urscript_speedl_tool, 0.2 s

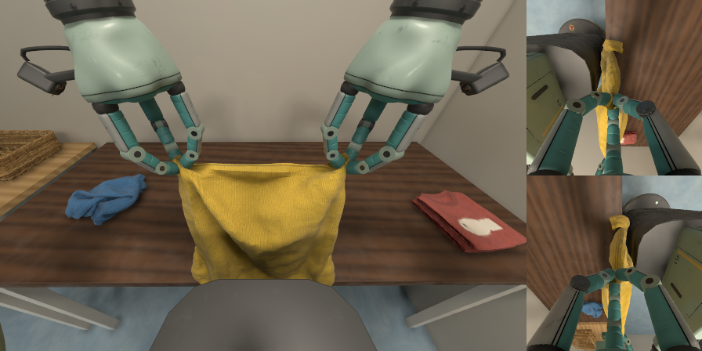R 119 143 203, -13 99 1, -54 -6 -84, 2, tips 0 -7 147, 8 6 146, -9 6 146. L -121 143 204, 12 99 1, -54 6 84, 2, tips 0 5 147, 10 -7 146, -7 -6 146. Base. Head 0 40. Camera 1299, 0 65 76, 100 0 0

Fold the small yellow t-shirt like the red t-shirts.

speedl(in_tool([-0.035, -0.075, 0.082, 0.08, -0.01, 0.07]), a=5) # right
rq_move(176) # right
set_thumb([0.000, 0.000, 0.000]) # right
set_index([0.000, 0.000, 0.000]) # right
set_middle([0.000, 0.000, 0.000]) # right
speedl(in_tool([-0.036, 0.074, 0.082, -0.07, 0.01, -0.05]), a=5) # left
rq_move(174) # left
set_thumb([0.000, 0.000, 0.000]) # left
set_index([0.000, 0.000, 0.000]) # left
set_middle([0.000, 0.000, 0.000]) # left
set_base([0.000, 0.000, 0.00])
set_head([0.00, 0.00])
